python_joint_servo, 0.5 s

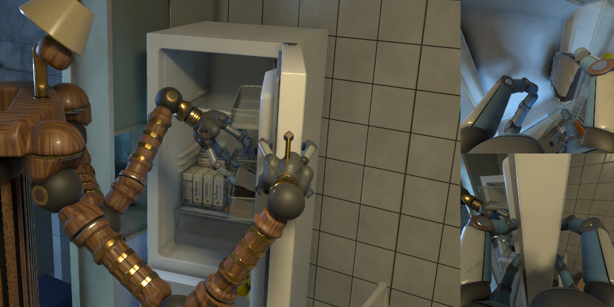R joints 40 50 -8 100 -71 94 -75, 669 -312 1776, 27 96 0, 68 -19 -71, 103, tips 0 -61 178, 61 2 178, 2 62 178, -60 -1 178. L joints -79 69 46 134 -54 -98 4, 629 -36 1717, 82 -19 -54, -53 -60 -60, 98, tips 0 106 179, 11 0 169, -1 -12 169, -100 0 179. Torso joints 723. Camera 220 -1789 2267, 19 94 -29, 98 -19 4
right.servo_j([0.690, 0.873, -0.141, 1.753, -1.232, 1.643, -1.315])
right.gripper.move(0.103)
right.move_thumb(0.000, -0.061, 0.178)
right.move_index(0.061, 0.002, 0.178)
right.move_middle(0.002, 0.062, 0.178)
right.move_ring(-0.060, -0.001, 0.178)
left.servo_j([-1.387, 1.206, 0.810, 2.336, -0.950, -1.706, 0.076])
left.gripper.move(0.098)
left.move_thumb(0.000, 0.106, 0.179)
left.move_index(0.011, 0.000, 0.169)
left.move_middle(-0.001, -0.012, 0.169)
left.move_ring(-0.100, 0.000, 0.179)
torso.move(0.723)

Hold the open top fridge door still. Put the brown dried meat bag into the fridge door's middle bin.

right.servo_j([0.688, 0.873, -0.141, 1.752, -1.231, 1.642, -1.315])
right.gripper.move(0.088)
right.move_thumb(0.001, -0.043, 0.174)
right.move_index(0.025, -0.007, 0.167)
right.move_middle(-0.011, 0.027, 0.167)
right.move_ring(-0.029, 0.016, 0.168)
left.servo_j([-1.347, 1.238, 0.778, 2.308, -1.007, -1.819, 0.044])
left.gripper.move(0.097)
left.move_thumb(0.000, 0.105, 0.179)
left.move_index(0.010, 0.000, 0.168)
left.move_middle(0.000, -0.010, 0.168)
